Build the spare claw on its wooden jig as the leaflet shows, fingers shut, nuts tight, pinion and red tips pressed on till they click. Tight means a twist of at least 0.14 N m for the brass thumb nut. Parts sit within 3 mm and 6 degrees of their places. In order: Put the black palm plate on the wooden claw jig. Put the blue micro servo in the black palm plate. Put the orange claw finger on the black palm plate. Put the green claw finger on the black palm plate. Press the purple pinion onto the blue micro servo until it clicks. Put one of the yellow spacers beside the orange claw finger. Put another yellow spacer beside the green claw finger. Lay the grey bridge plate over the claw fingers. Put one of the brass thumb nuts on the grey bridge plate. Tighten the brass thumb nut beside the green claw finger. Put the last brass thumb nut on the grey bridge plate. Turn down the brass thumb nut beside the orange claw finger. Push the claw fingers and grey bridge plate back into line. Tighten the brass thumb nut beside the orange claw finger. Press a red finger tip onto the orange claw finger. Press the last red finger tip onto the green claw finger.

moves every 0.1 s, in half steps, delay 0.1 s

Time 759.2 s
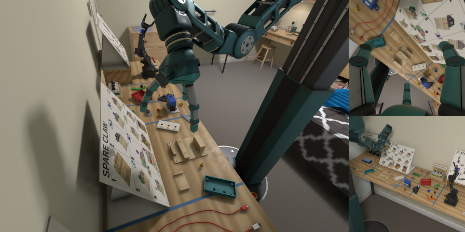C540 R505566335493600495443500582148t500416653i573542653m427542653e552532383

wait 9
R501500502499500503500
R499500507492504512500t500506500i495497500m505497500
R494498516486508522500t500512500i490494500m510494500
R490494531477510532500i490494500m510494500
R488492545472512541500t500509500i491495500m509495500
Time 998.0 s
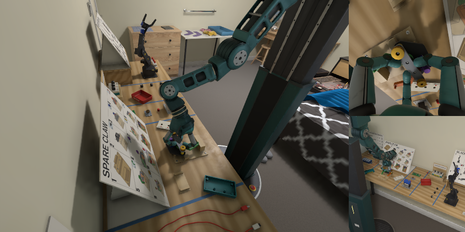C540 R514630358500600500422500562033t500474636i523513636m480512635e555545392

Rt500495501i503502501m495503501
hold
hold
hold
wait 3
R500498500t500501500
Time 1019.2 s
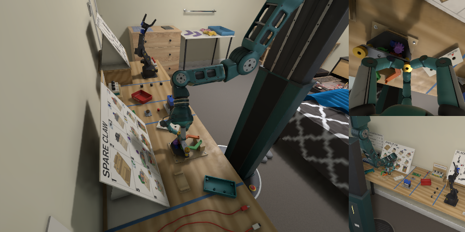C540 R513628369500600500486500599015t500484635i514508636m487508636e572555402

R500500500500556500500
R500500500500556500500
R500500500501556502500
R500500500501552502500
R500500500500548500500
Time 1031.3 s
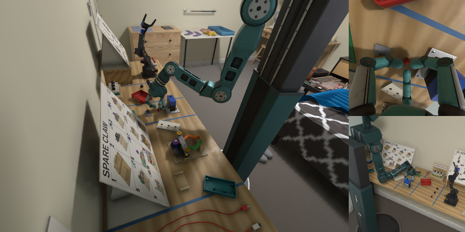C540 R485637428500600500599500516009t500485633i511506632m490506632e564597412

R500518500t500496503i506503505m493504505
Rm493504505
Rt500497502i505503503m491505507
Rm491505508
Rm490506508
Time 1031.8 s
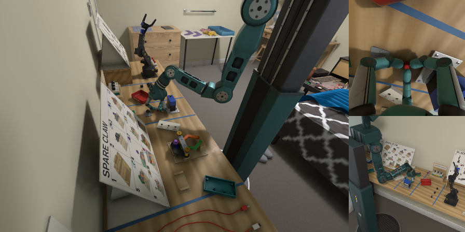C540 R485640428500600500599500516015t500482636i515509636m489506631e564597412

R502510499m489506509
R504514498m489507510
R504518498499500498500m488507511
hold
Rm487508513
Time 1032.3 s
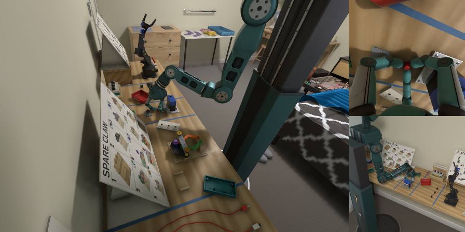C540 R485640428499600500599501516017t500482637i516509637m487507631e564597412

Rm486508513
R504518498m485509514
Rt500503500i498499500m491505511
Rt500505500i496497500m498501507
Rt500505500m499500505
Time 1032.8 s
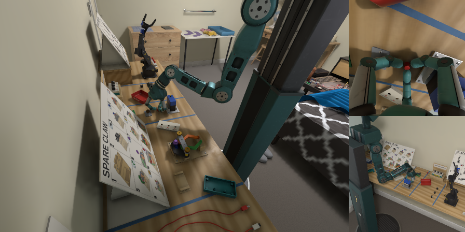C540 R485640428499600500599501516016t500483637i516509637m488507631e564597412

Rt500505500i496497500m499501506
Rt500504500i496497500m498501507
Rt500499500i499500500m498501507
hold
hold
Rm498501507
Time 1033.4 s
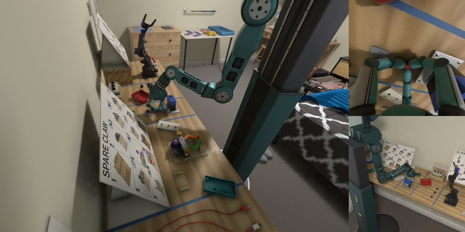C540 R485640427500600500599500516009t500485637i512507637m492505629e564597412

hold
Rt500503498i496498497m496502505
Rt500507496i491495494m501500503
Rt500510493i487492490m505497500
Rt500510494i487492490m507496500
hold
Rm505497501
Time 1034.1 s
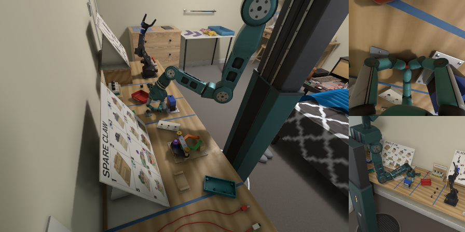C540 R485641427500600500599500516005t500488636i511506636m493504628e564597412

Rt500509494m503498502
Ri487493490m500500504
hold
R500510500
R500506500
R502498499
R502490499t500510494i486492490m501499504
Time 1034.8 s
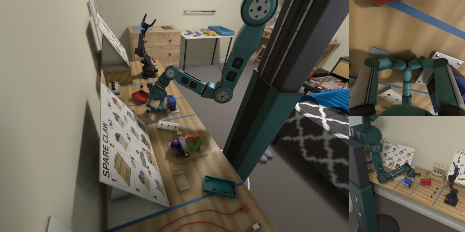C540 R485640428500600500599500516002t500489636i510506636m496503628e564597412

R501480497501500502500i487492490m504498501
R498456490505494515500t500508495i489494492m504498500
R496436482508484532500t500505498i493496496m505497498
R498426466514474546500t500502503i498499503m501500504
R501428453518466553500
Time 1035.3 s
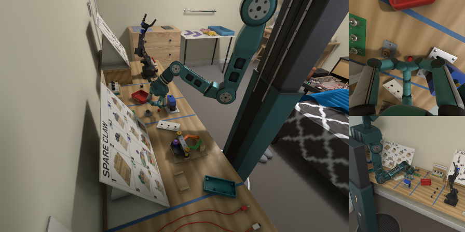C540 R484629425484599504596515524000t500492635i506503634m493504633e568597411

R503456463511476534500t500503501m502499502
R501486487504490514500t500503498i497499498m501499500
Rt500507494i491495493m507496495
Rt500510492i487493489m511494491
Rt500506496i493496495m505497496
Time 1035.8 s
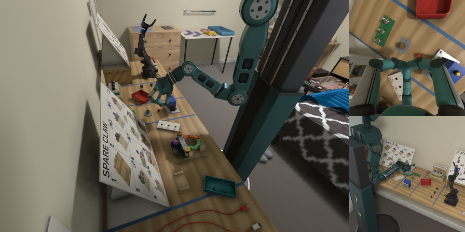C540 R483622419463593507587532538000t500493637i506503637m493504636e580597408

Rt500504497i496498497m503498498
R499500503498502496500t500502498i497498498m502499499
R493506510494510483500t500497498i502501498m498501499
R489514518490518467500t500490499i508505499m492505500
R490524526488526459500t500487499i512507499m489506500
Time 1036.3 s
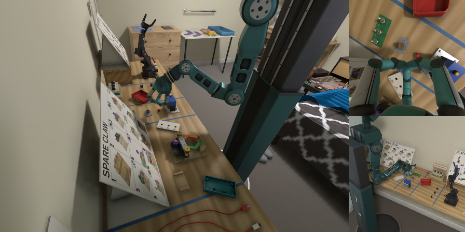C540 R483623420471596506591525533001t500491637i507504637m492504636e577597409

R497530532488528459500
R510530526490524469500t500495500
R519526518495518480500i502501500
R515516509499510492500
R505508502499504498500
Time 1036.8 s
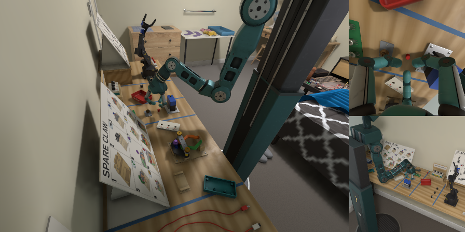C540 R485630427500600500599500512025t500479636i518510636m482510636e562597413

hold
hold
hold
hold
R500510500
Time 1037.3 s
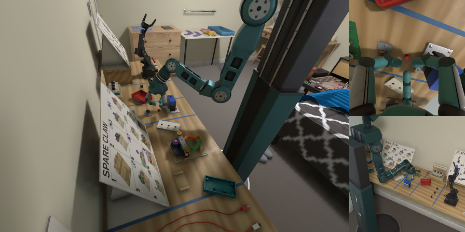C540 R485631427500600500599500511025t500479636i518510636m482510636e562597413

R498522501
R498526501502500499500
R499522503
R500518500
R500518500
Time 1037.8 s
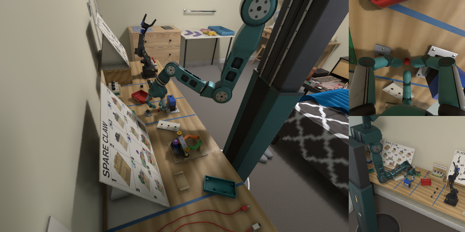C540 R485636427500600501599500511025t500479636i518510636m482510636e564597412

R500518500
R500518500
R500514500
R500510500
hold
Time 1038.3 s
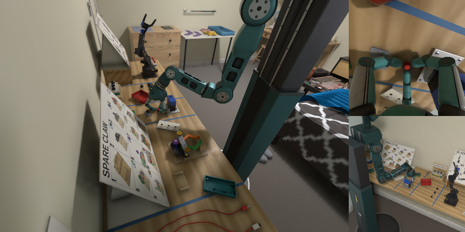C540 R485640427500600501599500511025t500479636i518510636m482510636e565597412

hold
R500500500
hold
Rt500503500i498499500m502499500
Rt500506500i496498500m504498500
hold
Rt500504500i496498500m504498500
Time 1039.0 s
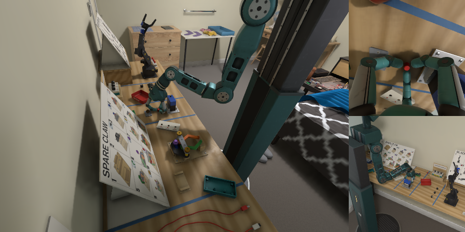C540 R485641427500600501599500511017t500484636i515509636m485509636e565597412

Rt500504500i496498500m504498500
Rt500504500i496498500m504498500
Rt500504500i496498500m504498500
Rt500499500i499500500m501500500
Rt500503497i495497496m505497496
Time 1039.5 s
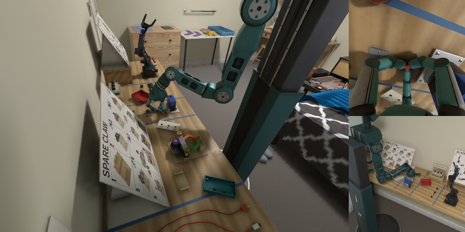C540 R485641427500600501599500511010t500488637i512507637m488507637e565597412

Rt500507494i490494492m510494492
Rt500510493i487492489m513492489
hold
hold
R500494500
R500488500
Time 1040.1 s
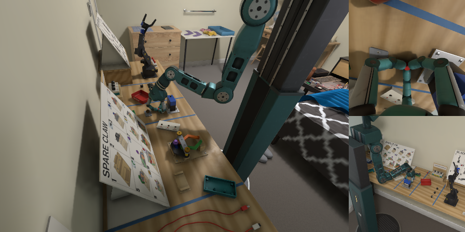C540 R485641427500600501599500511008t500489635i511506636m489506636e565597412

R500482500
R499474498501498502500
R497456493503492516500
R496438482507484530500
R498430466513474544500
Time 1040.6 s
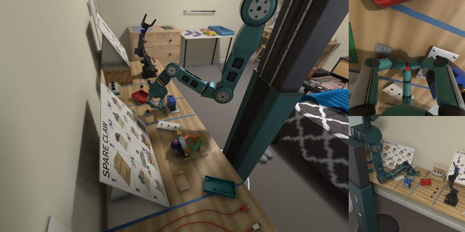C540 R484634426495600502599505514008t500489635i511506636m489506636e566597412

R499430450518464555500
R508442430519454551500
R517458411515446539500
R526480396509442520500
R535494388504440500500
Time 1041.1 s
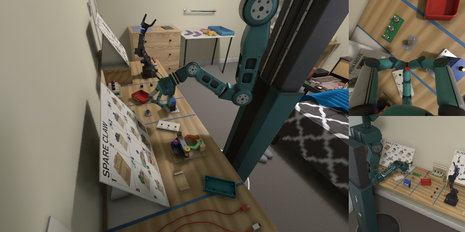C540 R485617408451587504574539554008t500489635i511506636m489506636e589596408

R546500389498440490500
R554500392491442489500
R563502397487448486500
R573504403488456483500
R586506417498470472500
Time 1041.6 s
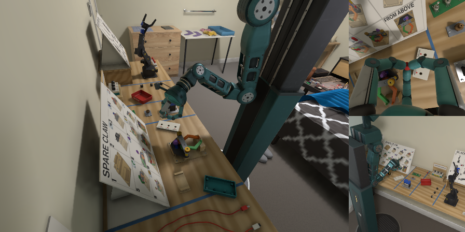C540 R500616379463590478542538583008t500489635i511506636m489506636e590595412

R597510434511484462500
R606520458523498459500
R608530482529508463500
R589530497528510474500
R563526502521510484500
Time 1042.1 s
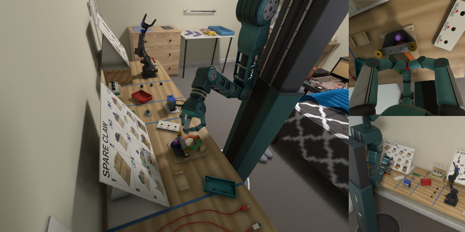C540 R525621367492599489543513589008t500489635i511506636m489506636e588595419

R534516502512506492500
R513508501505502496500
hold
hold
hold
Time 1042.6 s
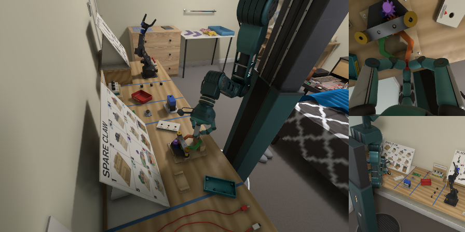C540 R534625368500600500548500588008t500489635i511506636m489506636e587595424

R500502500
R500504500
R500506500
R500508500
R500510500
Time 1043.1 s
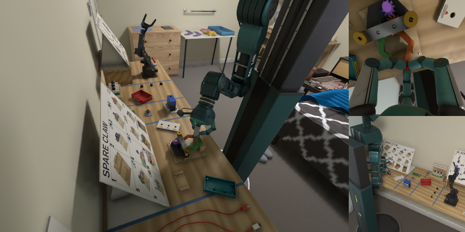C540 R534626368500600500548500588008t500489635i511506636m489506636e588595424

R500512500
R500512500
R500512500
R500514500
R500518500502500499500
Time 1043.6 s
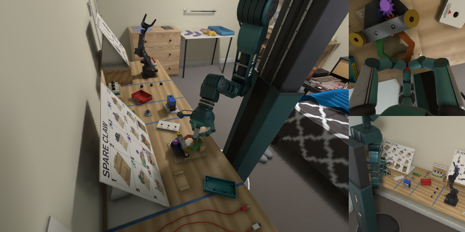C540 R534628368499600500548500588008t500489635i511506635m489506635e588594425

R500520500
R500520500
hold
hold
R502512495
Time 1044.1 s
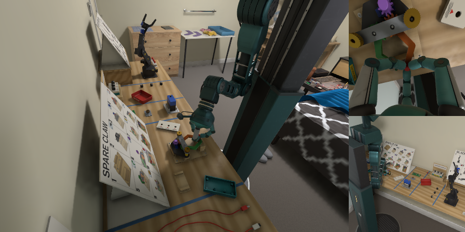C540 R534630367499600500548500588008t500489635i511506635m489506635e589594425

R504512489
R504512489
hold
hold
R502506495
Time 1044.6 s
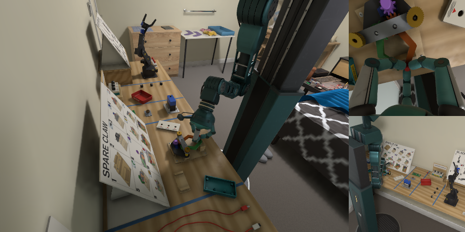C540 R534630366499600500548500588008t500489635i511507635m489506635e588595425

R504502494
hold
hold
hold
R500500500
hold
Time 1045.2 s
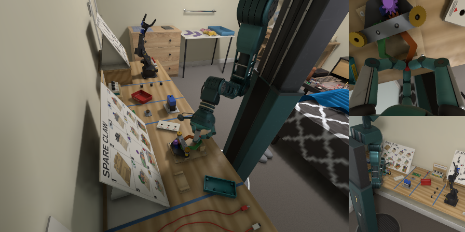C540 R535630366500600500548500588008t500489635i511506635m489506635e587595425

hold
hold
Rt500506496i490494493m511493492
Rt500503498i495497497m505497497
R501502497t500499500i500500501m500500501
Ri501501500m499501500
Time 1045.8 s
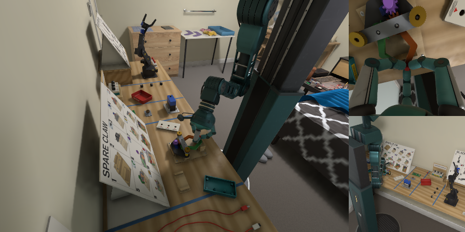C540 R535630366500600501548500588008t500488635i511507635m489506636e587595425

Rt500498500i502501500m498501500
Rt500498500i502501500m498501500
Rt500495500i504502500m496502500
Rt500494500i505503500m495503500
Rt500495501i504502501
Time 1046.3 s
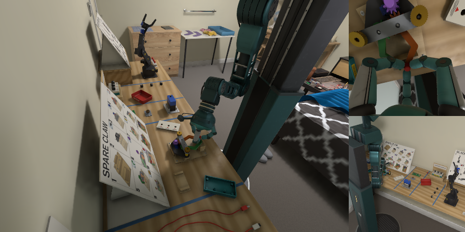C540 R535630365500600501548499588016t500484635i515508636m486508636e587595425

Rt500497501m498501501
hold
hold
R500496500
R500482500
R498466501
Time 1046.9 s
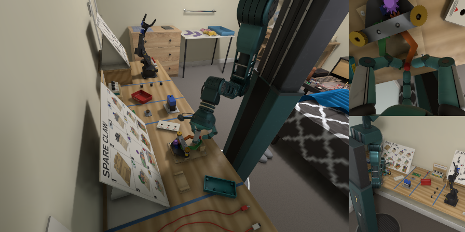C540 R535629365500600501548499588023t500480636i518510637m483510637e587595425

R486462498494488507500
R470468492488472517500
R457476489487458524500
R451478489486452528500
R449480494488450532500
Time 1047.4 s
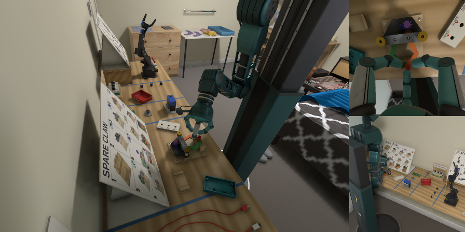C540 R528621363488599491526512596023t500480636i518510637m483510637e587595421

R449486499492452536500
R451490503498452540500
R454494505504452542500
R455496512510454546500
R455496518515456548500
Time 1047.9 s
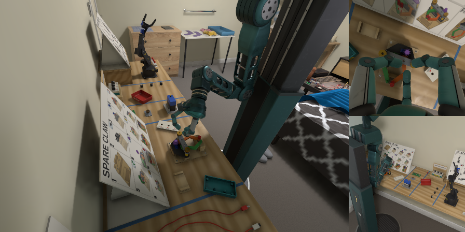C540 R514617363461589477476514596023t500480636i518510637m483510637e588596416

R459496525522456549500
R457496531530456552500
R457496537538456551500
R457494541546458547500
R454494545552460542500
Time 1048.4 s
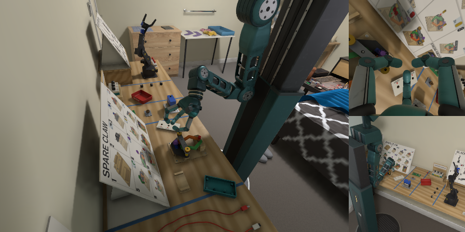C540 R501616372433571476441471576023t500480636i518510637m483510637e588596414

R452494544559462537500
R450496545562464531500
R448496545565464528500
R445496544565464523500
R445498543567464518500
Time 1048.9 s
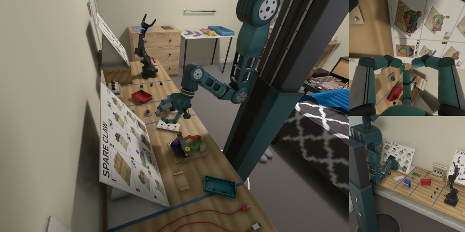C540 R487614384420558485440423521023t500480636i518510637m483510637e581597412

R445498543568464515500
R443500543569464513500
R442500542570464508500
R442498542571464505500
R442496542570462504500
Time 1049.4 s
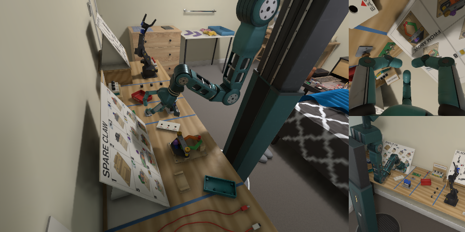C540 R472614396418556492454426452023t500480636i518510637m483510637e570597409

R443498543570462499500
R443500543569462497500
R440500542569460497500
R439500541566460494500
R440500538564458491500
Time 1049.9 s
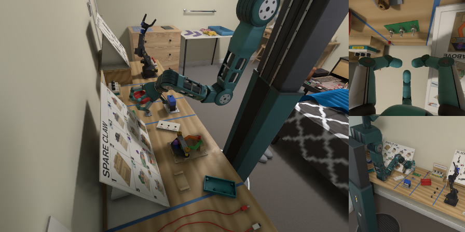C540 R455614410421562500484480403023t500480636i518510637m483510637e558596407

R439500534564456486500
R437502531562454483500
R436502529557454476500
R437504526553452472500
R440504523545452469500
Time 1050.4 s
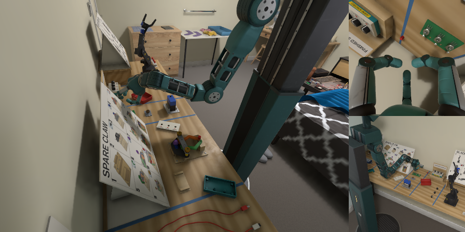C540 R440615418432573506524529407023t500480636i518510637m483510637e549594407

R445508518540454467500
R448514517534454465500
R453524517528454461500
R457536517523452459500
R460546518520452456500
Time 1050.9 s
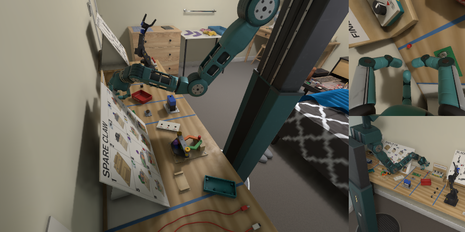C540 R427620423458590509570538440023t500480636i518510637m483510637e531586409

R470546516513462461500
R482540508507474473500
R493526503502484486500
R497508499500494496500
R502500499
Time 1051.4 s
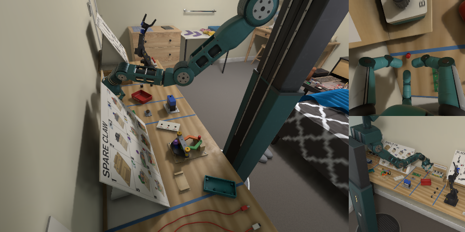C540 R422630426481598509591521465023t500480636i518510637m483510637e515575412

hold
hold
R500502500
R500504500
hold
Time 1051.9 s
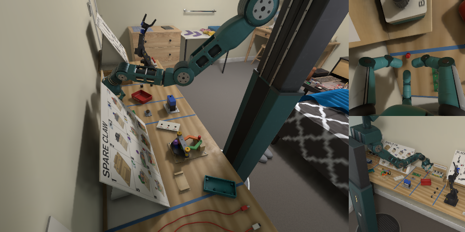C540 R422630426481598509591521465023t500480636i518510637m483510637e515575412

R500500500500498500500
hold
hold
R497502503503502497500
R494506507505502496500
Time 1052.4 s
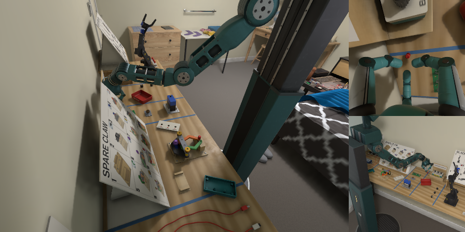C540 R422631427482598510591520465023t500480636i518510637m483510637e514575412

R492510506506500495500
R494512507506500495500
R496514506506502495500
R496516506505502496500
R499516503
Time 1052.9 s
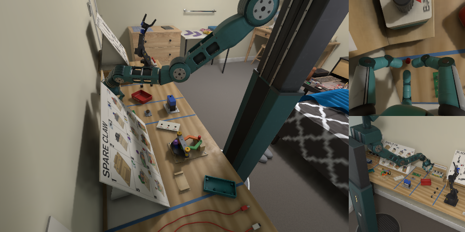C540 R421634429486598515592518465023t500480636i518510637m483510637e511571412

R500514500
R500520500
R500524500
R500520500
R500512500
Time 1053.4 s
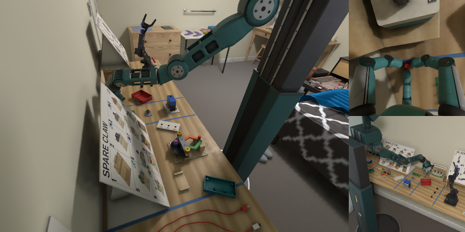C540 R421640429487598515592518465023t500480636i518510637m483510637e508568412

R500506500
hold
hold
Rt500503500i498499500m503499500
Rt500505500i496497500m504497500
Rt500505500
